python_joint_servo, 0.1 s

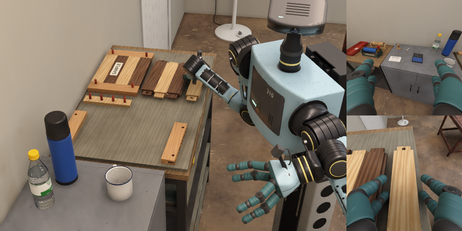R joints -17 -4 63 123 -26 -87 150, 77 -630 46, -36 -63 -69, -84 54 -5, 62, tips 19 -40 131, 19 39 131, -19 39 131, -19 -39 131. L joints -11 49 67 141 -92 84 -87, 386 374 407, 90 -24 -38, -27 -96 -4, 112, tips 19 66 131, 19 -66 131, -19 -66 131, -19 66 131. Torso joints 752. Base. Camera 783 1071 1222, -26 -75 -60, -94 33 -1
right.servo_j([-0.290, -0.074, 1.105, 2.154, -0.449, -1.511, 2.610])
right.gripper.move(0.062)
right.move_thumb(0.019, -0.040, 0.131)
right.move_index(0.019, 0.039, 0.131)
right.move_middle(-0.019, 0.039, 0.131)
right.move_ring(-0.019, -0.039, 0.131)
left.servo_j([-0.197, 0.850, 1.174, 2.460, -1.610, 1.475, -1.525])
left.gripper.move(0.112)
left.move_thumb(0.019, 0.066, 0.131)
left.move_index(0.019, -0.066, 0.131)
left.move_middle(-0.019, -0.066, 0.131)
left.move_ring(-0.019, 0.066, 0.131)
torso.move(0.752)
base.move(0.000, 0.000, 0.000)

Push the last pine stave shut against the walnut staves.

right.servo_j([-0.331, -0.173, 1.162, 2.242, -0.351, -1.363, 2.690])
right.gripper.move(0.063)
right.move_middle(-0.019, 0.038, 0.131)
left.servo_j([-0.197, 0.849, 1.174, 2.460, -1.610, 1.475, -1.526])
